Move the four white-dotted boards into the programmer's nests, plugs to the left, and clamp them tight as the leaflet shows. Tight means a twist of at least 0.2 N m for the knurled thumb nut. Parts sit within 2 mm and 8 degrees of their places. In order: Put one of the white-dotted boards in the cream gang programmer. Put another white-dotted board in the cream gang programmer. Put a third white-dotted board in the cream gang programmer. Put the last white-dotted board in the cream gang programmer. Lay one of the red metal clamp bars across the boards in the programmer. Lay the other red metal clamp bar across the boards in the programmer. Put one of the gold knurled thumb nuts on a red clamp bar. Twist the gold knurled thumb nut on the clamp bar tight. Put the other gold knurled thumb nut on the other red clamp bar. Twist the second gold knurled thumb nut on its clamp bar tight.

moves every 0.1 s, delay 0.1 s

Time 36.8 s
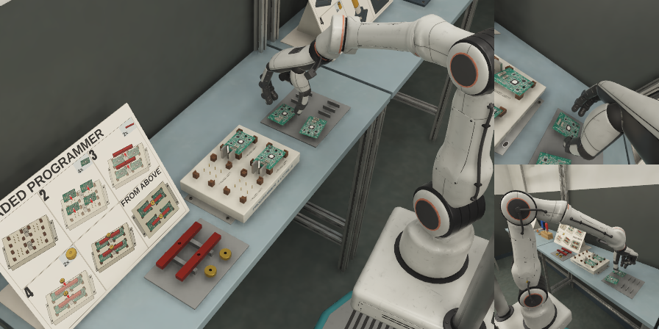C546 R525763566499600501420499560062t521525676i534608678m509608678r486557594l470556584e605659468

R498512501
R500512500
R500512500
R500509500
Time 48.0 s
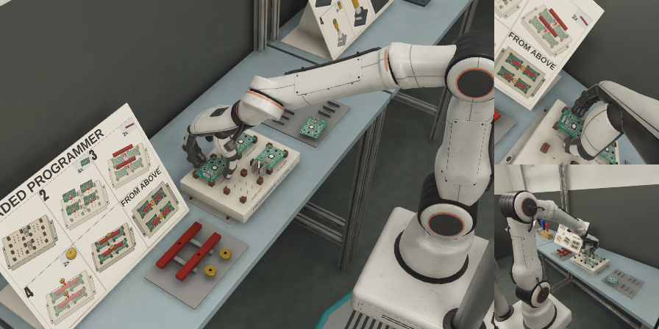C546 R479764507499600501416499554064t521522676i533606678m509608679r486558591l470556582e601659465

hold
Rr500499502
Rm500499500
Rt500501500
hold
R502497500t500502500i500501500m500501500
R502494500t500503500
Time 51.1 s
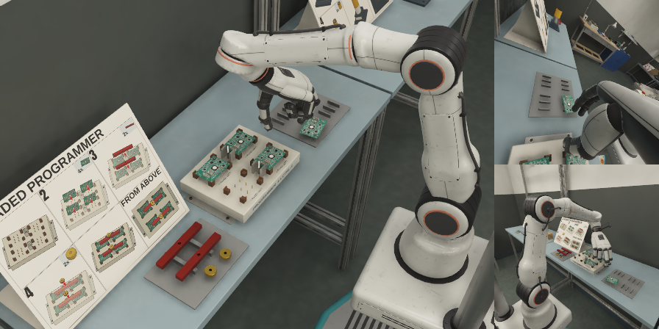C546 R526754540500600501595500531064t521524677i533609678m509609678r486557594l469556584e584663476

R524506516499530499500
R524506517499530499500
R525507517500530499500
R525508517500528499500
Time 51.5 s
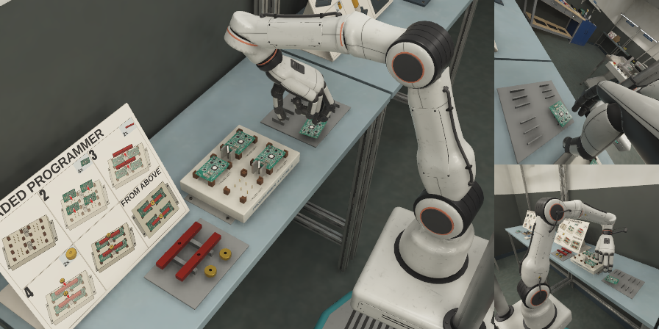C546 R536757547501600500599499486064t521524677i533609678m509609678r486557594l469556584e580666485

R523508515500525500500
R518509512500518500500
R512509507500510500500
R506507503500504500500
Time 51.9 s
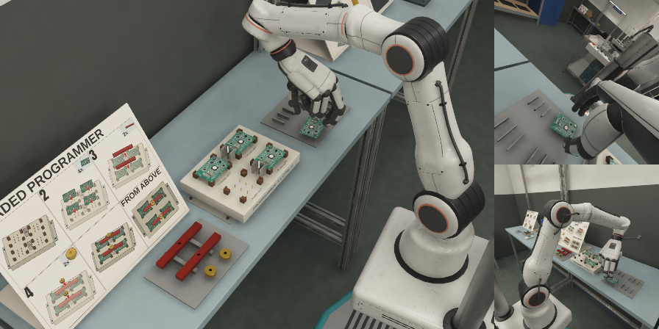C546 R544762553501600500591499458064t521524677i533609678m509609678r486557594l469556584e580668491

R502504500500501500500
hold
R501500500
hold
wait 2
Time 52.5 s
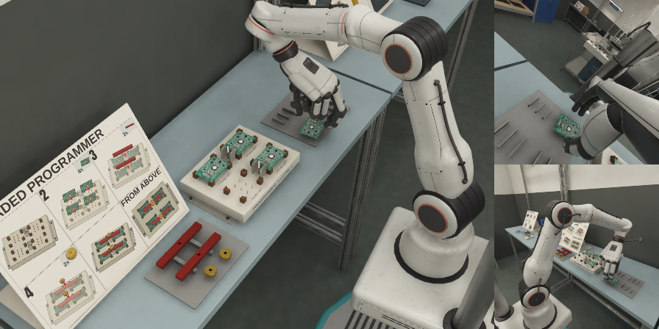C546 R544763553501600500590499457064t521524677i533609678m509609678r486557594l469556584e580668492

R501504499
R501509498500499499500
R501512499
R500512499
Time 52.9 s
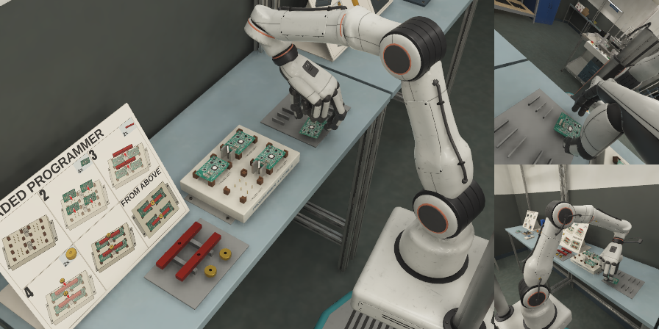C546 R544767553502600499591498458064t521524677i533609678m509609678r486557594l469556584e579669492

R501511500
R501509499
R501506499
R501503499
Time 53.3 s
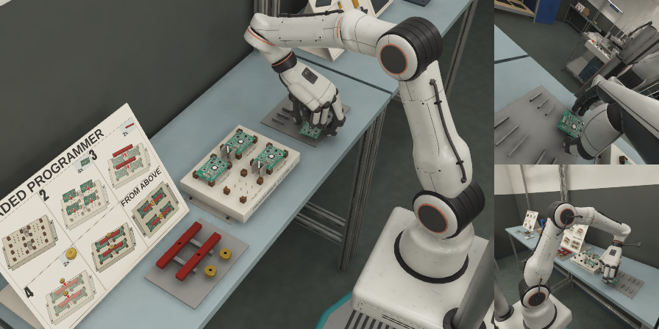C546 R544771552502600500590498457064t521524677i533609678m509609678r486557594l469556584e578669493

R501501500
hold
hold
Rt500503500i500498500m500497500
Rt500505500i500496500m500495500
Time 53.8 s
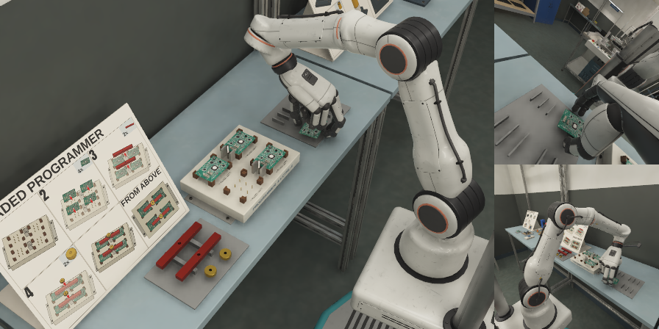C546 R544771553502600500591498458063t521524677i533608678m509608678r486557594l469556584e578669493

Ri500496500
Rt500504500i500496500m500495500
Rt500504500i500496500m500495500
Ri500496500m500495500
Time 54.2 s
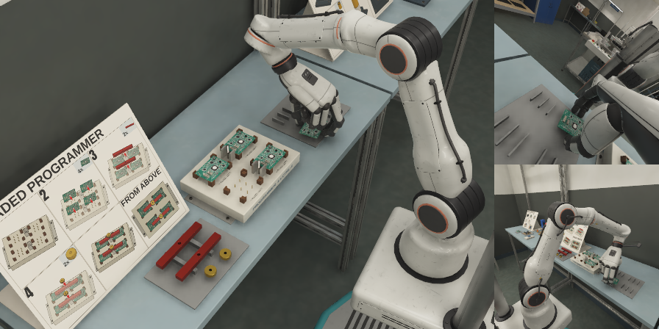C546 R544771553502600500591498458051t522529677i533603678m509602678r486557594l469556584e578669493

Rt500504500i500496500m500499500
Rt500499500i500496500m500501500
Rt500502500i500501500m500499500
Rt500503499i500501500m499497499r500501497l501500498
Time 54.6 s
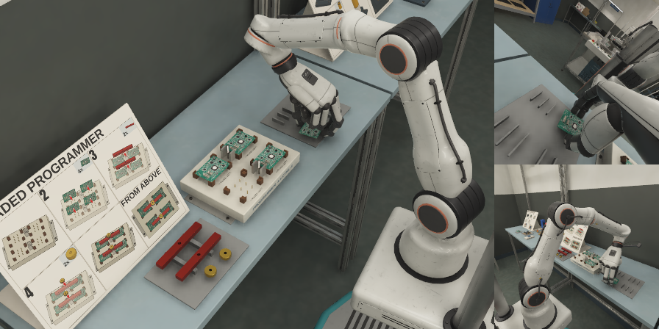C546 R544771553502600500591498458050t521529677i534600678m509601678r486557594l469556584e578669493

Rt500505499r500500496l501500497
Ri500499500r500500496l501500496
Rt500503500i500498500m500498500r500501497
hold
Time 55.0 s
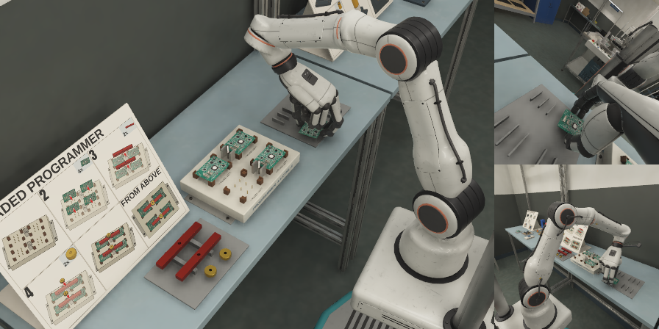C546 R544771553502600500591498458049t522530676i534601678m509600678r486557589l470556580e578669493

Rr499501498
hold
R501496500
R500492499
R500486499500499500500
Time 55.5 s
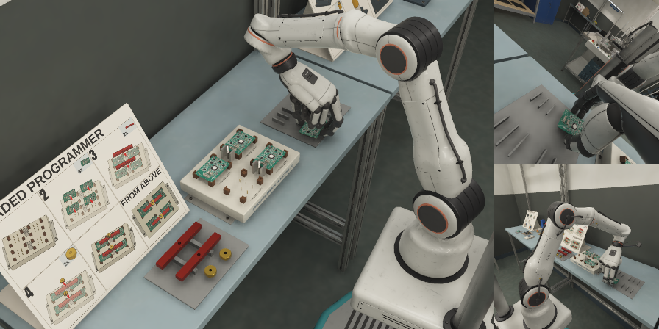C546 R544770553502600500591498458049t522530677i534601678m509600678r486558588l470556580e579669493

R499480497500497500500
R496475493500493501500
R491473488500487500500
R487477482500480500500
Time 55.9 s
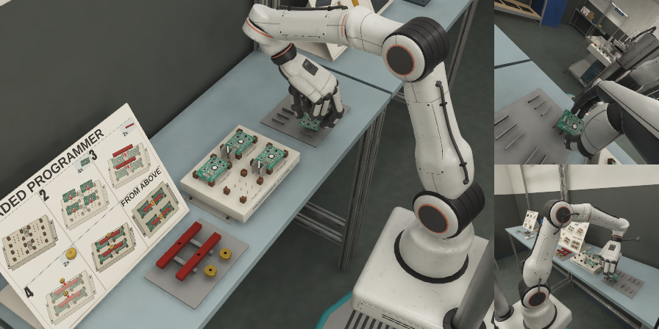C546 R542760550501600500595499468049t522530677i534601678m509600678r486558588l470556580e581666488

R484483478500474500500
R484489477500471500500
R484493478501470500500
R484496479500470500500
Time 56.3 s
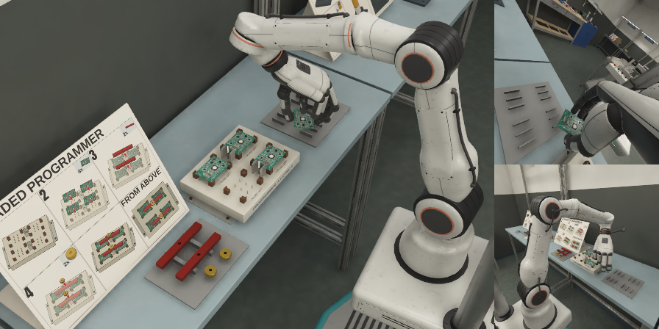C546 R535754540501600500599499511049t522530677i534601678m509600678r486558588l470556580e586662477

R485498480500470500500
R486498480500470500500
R487498480500470501500
R487498481500470501500
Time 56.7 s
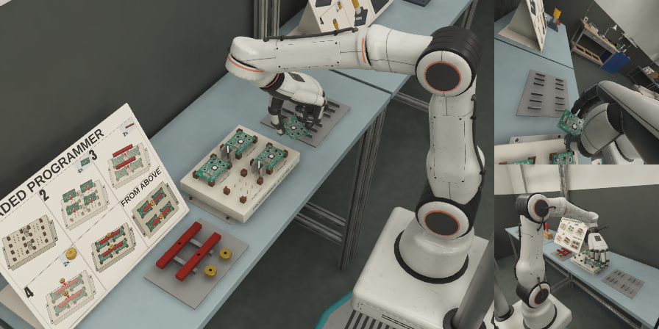C546 R528754532501600501584498555049t522530677i534601678m509600678r486558588l470556580e593660469

R487498482500470501500
R487498482500470501500
R487498482500470501500
R487498483500471501500
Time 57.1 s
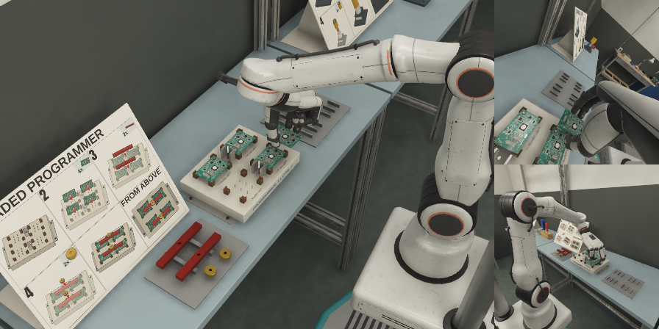C546 R522753524501600501550498587049t522530677i534601678m509600678r486558588l470556580e604658464

R487498482500470501500
R487498483500470501500
R487498483499470502500
R486498482499470502500
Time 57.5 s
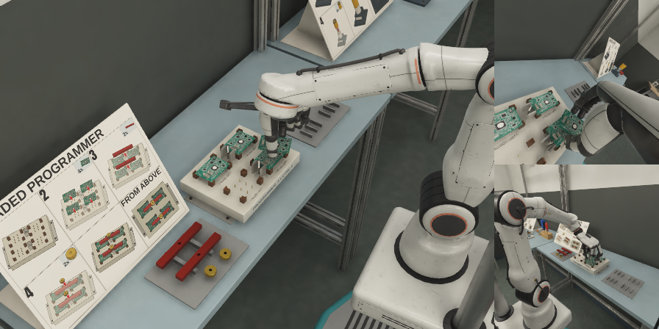C546 R515753515501600501505499600049t522530677i534601678m509600678r486558588l470556580e615659461

R486497482500471501500
R486498481500470501500
R485498481499470502500
R485498481499470502500
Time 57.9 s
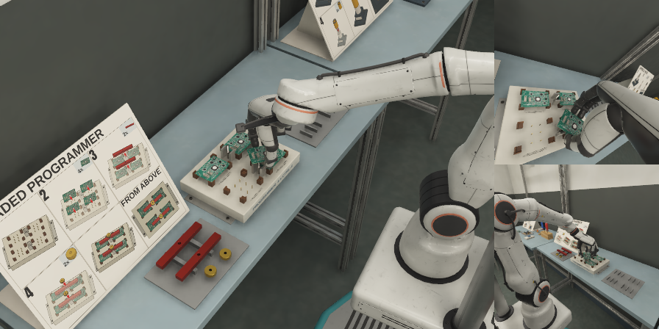C546 R509753507500600502459499591049t522530677i534601678m509600678r486558588l470556580e624660460

R484499480499471501500
R483502479499472502500
R484505480499473502500
R488509484499480502500
